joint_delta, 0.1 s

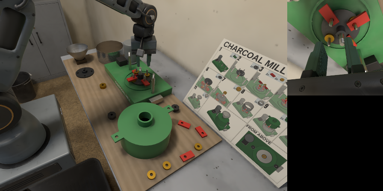R joints -12 30 90 0 59 -53, 547 106 160, 0 0 -100, -91 43 0, 32. Torso joints 474. Base. Camera 243 -420 521, 37 64 -67, 87 -50 1

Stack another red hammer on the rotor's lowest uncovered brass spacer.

R566483501499516701500 B500500500
